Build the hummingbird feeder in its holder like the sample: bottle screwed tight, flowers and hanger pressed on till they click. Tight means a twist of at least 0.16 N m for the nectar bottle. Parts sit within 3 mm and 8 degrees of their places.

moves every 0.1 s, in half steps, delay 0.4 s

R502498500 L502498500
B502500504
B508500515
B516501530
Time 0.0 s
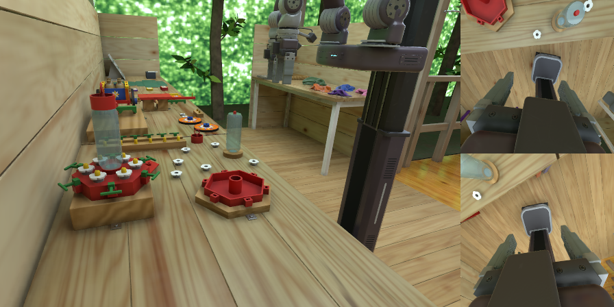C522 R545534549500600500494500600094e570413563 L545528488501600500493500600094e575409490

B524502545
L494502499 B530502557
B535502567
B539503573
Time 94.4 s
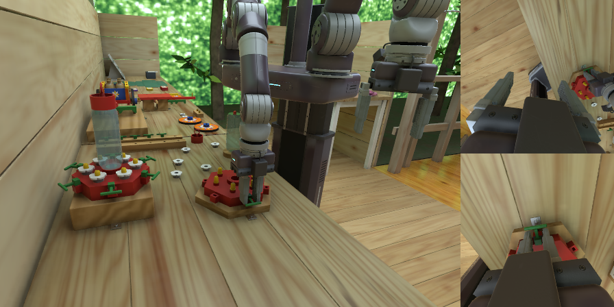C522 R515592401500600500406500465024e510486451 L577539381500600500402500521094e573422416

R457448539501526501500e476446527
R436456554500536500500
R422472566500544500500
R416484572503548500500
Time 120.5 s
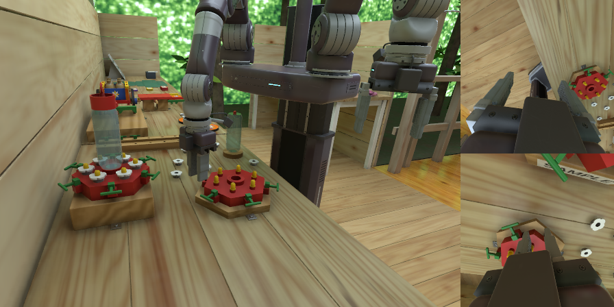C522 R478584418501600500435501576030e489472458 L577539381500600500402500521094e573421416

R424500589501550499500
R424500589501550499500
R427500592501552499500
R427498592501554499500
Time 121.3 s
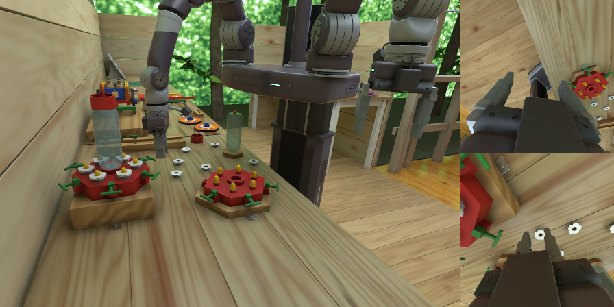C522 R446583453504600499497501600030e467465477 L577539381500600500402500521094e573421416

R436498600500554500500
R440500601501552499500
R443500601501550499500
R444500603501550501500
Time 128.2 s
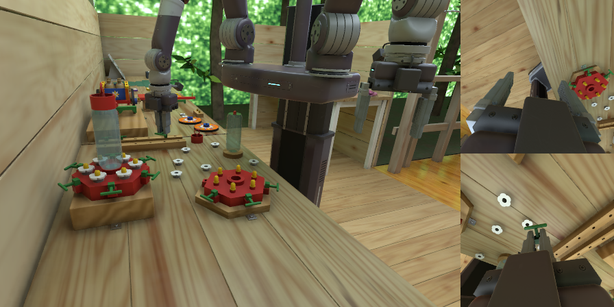C522 R446572472501600505404499527013e468452490 L577539381500600500402500521094e573421415

R577500464497406497500
R580500467497404497500
R584500468497404497500
R587500471499404496500
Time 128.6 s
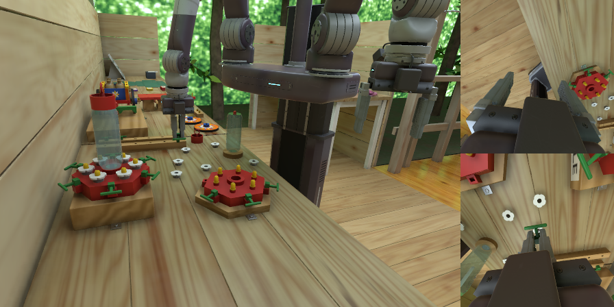C522 R461572462498600504408500460013e477451483 L577539381500600500402500521094e573421415

R592500471499404496500
R597500473499404496500
R602500473499404496500
R605502474499406496500
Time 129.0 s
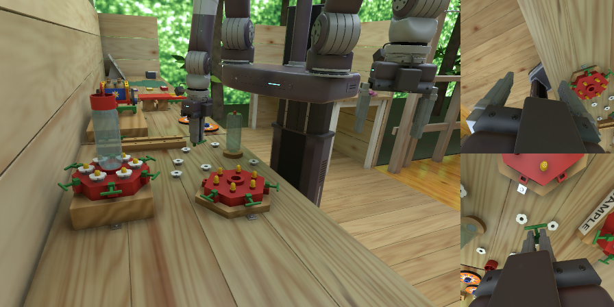C522 R477572455497600501454500411013e488450479 L577539381500600500402500521094e573421415

R605506474500412497500
R602510473502420496500
R585516478502436496500
R566524484500454497500
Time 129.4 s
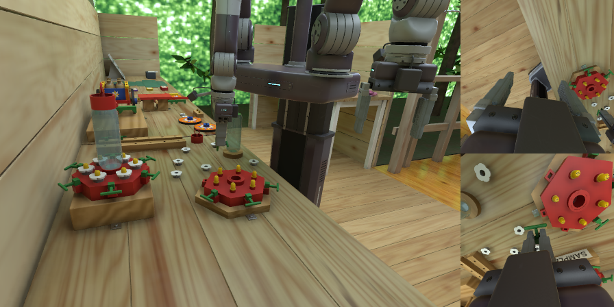C522 R496572449498600500521500402013e500450474 L577539381500600500402500521094e573421415

R537532491497474497500
R516540497
R501542501
R500536503
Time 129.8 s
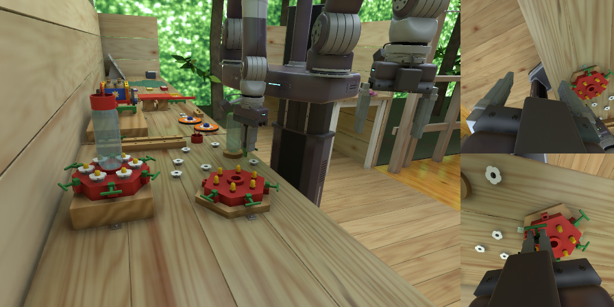C522 R517574444499600501570501428013e513453471 L577539381500600500402500521094e573421415

R501520501500500500500e501522499 Le503500497
hold
hold
hold
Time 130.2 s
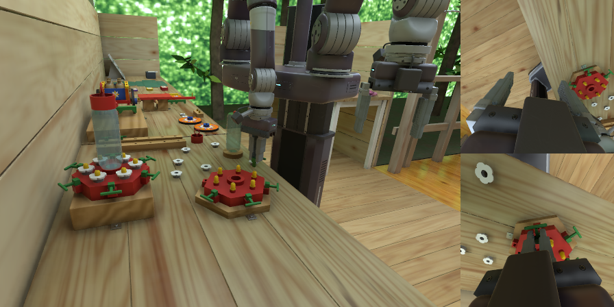C522 R521582442500600500578500437013e516460467 L577539381500600500402500521094e573421415

hold
hold
R497500503
hold
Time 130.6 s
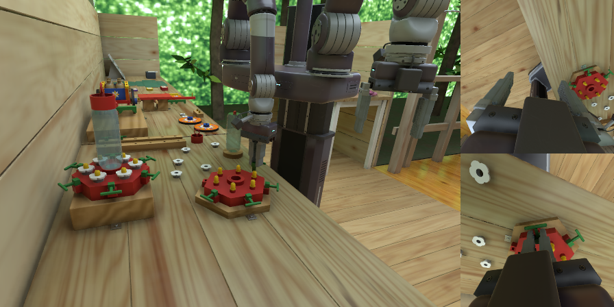C522 R522585442500600500578500437013e516462467 L577539381500600500402500521094e573421415

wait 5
R500504503500502500500
R498512504
R498516504
R500516503
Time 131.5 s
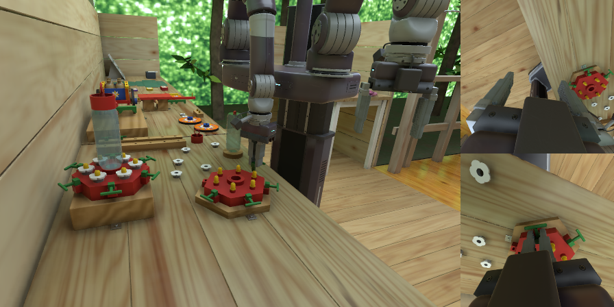C522 R521585442500600500578500437013e516463467 L577539381500600500402500521094e573421415

R500512503
hold
hold
hold
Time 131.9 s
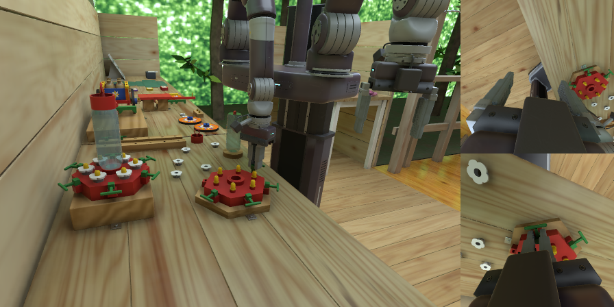C522 R521588443500600500577500436013e516464466 L577539381500600500402500521094e573421415

R500510503
R500520503
R500516503
hold
hold
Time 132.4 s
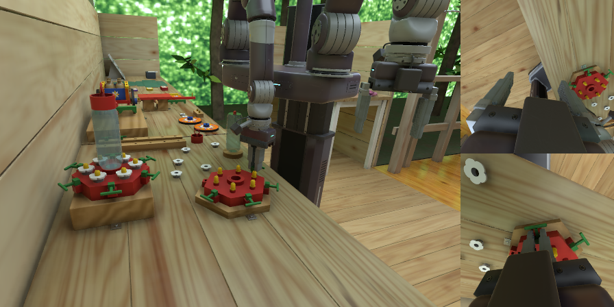C522 R521589443500600500577500436013e516466466 L577539381500600500402500521094e573421415

R500502500500500500511
hold
hold
R500498503
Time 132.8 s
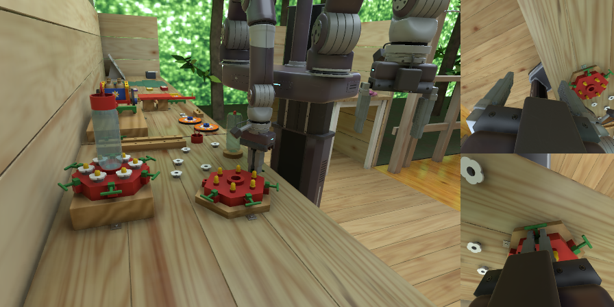C522 R521591443500600500577500436013e516468465 L577539381500600500402500521094e573421415

R500492503
R500480503
R493466504500508500500
R481450506500520500500
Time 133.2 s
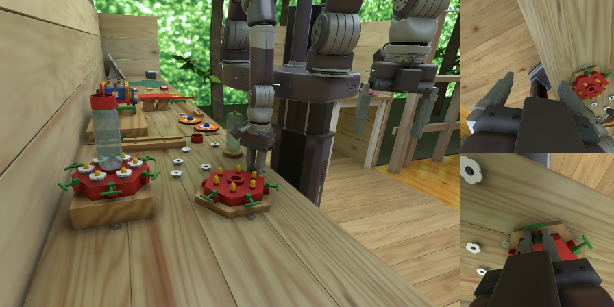C522 R521592443500600500577500436024e517469465 L577539381500600500402500521094e573421415

R458446510500538500506
R430454517500554500500
R408466523499570501500
R397478525500580503500
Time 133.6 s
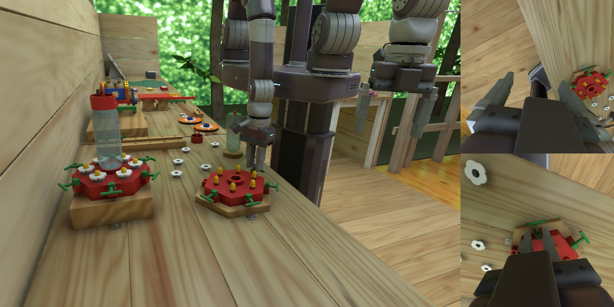C522 R520587443500600500574500433024e516465466 L577539381500600500402500521094e573421415

R391488525500586503500
R389496526500592503500
R394500528501594504500
R398500529503596503500
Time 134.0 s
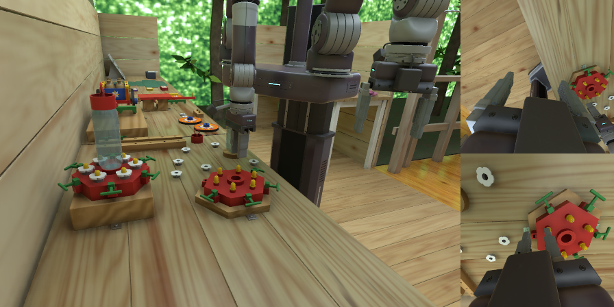C522 R506578446500600499541499409030e507456470 L577539381500600500402500521094e573421415

R399498531503596503500
R403498532501598504500
R407500534501596504500
R410500537503596503500
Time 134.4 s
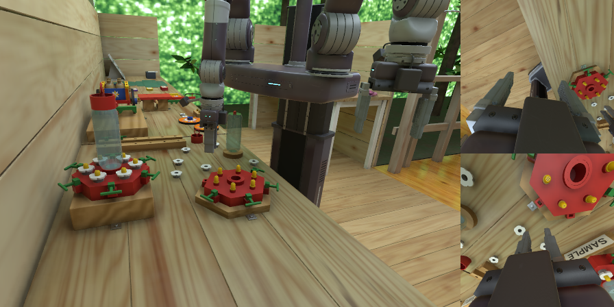C522 R484577451499600500478500402030e492454473 L577539381500600500402500521094e573421415

R414500539503596503500
R417500542503596503500
R419498545503596503500
R419498548503596500500
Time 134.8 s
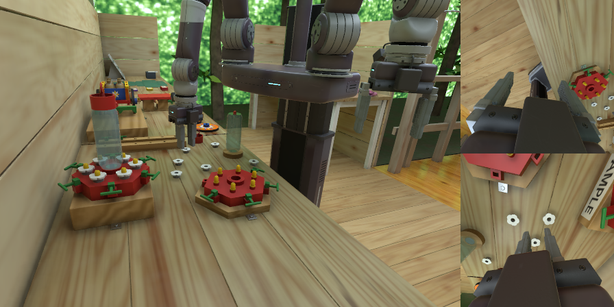C522 R464577457499600502421500439030e479455478 L577539381500600500402500521094e573421415

R421500549503596500500
R423500552503596500500e459516539 Le501500499
R427500554504596502500
R429498558503596500500
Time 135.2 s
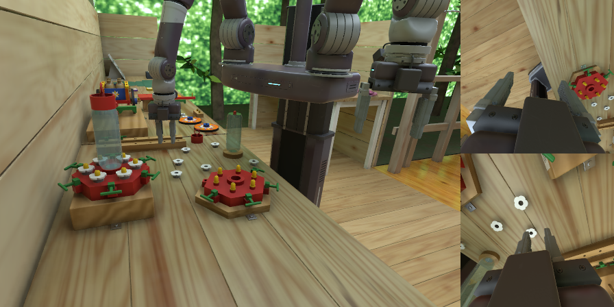C522 R447577465501600504400501503030e468457484 L577539381500600500402500521094e573421415

R430500562501596501500
R430500565501596501500
R435500568503596500500
R436498573501596499500
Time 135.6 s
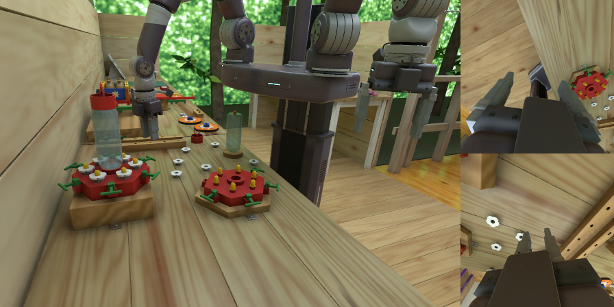C522 R431577476505600504424501566030e459460492 L577539381500600500402500521094e573421415

R435498577501596499500
R434500580501596499500
R433502584500594500500
R433504587500592500500
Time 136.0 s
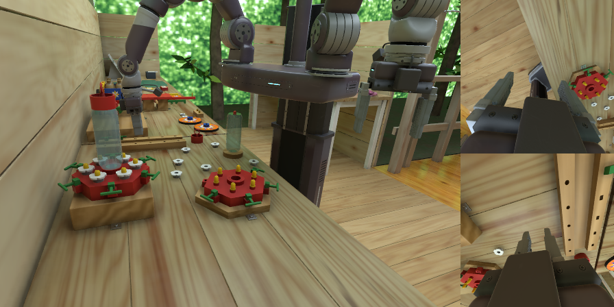C522 R417577489507600501483500599030e450462501 L576539381500600500402500521094e573421415

R431510588500590500500
R431518585501584501500
R439532576501572501500
R453548558500560500500
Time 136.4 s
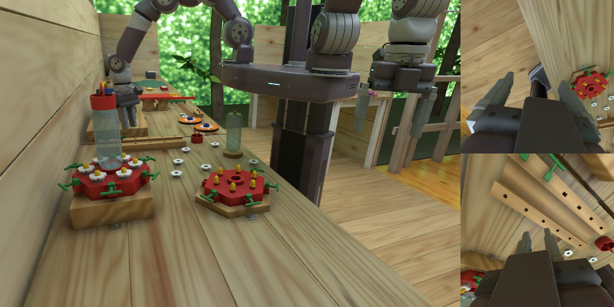C522 R403578505508600495549500587030e443466513 L576539381500600500402500521094e573421415

R471552537500544500500
R486544518501526501500
R495528507
hold
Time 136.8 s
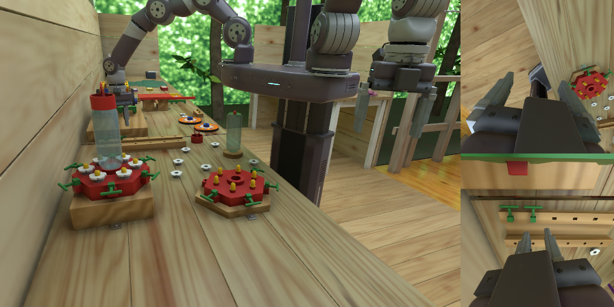C522 R390583521505600492588500548030e436474524 L576539381500600500402500521094e573421415

hold
hold
hold
hold
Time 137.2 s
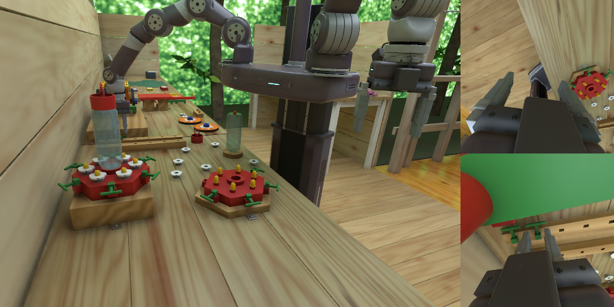C522 R387591525504600491594499533030e433484527 L576539381500600500402500521094e573421415

R503498500500502500500
hold
hold
R503498500
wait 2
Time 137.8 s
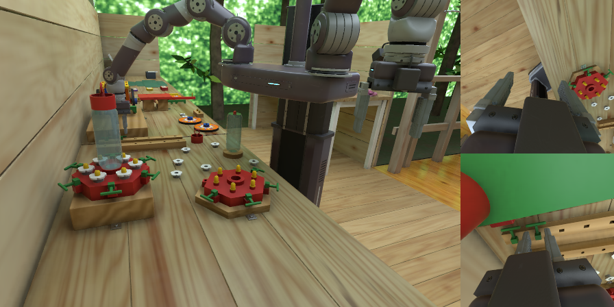C522 R387591525503600491595500532030e433484527 L576539381500600500402500521094e573421415

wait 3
R501508499501500501500
R502516496
R503520495
R503516497
R503508500
R501502501
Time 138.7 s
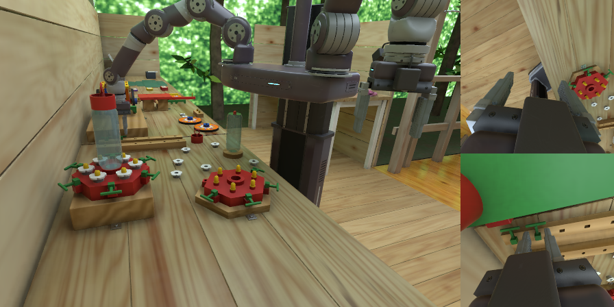C522 R387592524503600492595500532030e433485527 L576539381500600500402500521094e573421415

hold
R501498501501502501470
hold
R503498500500500500500
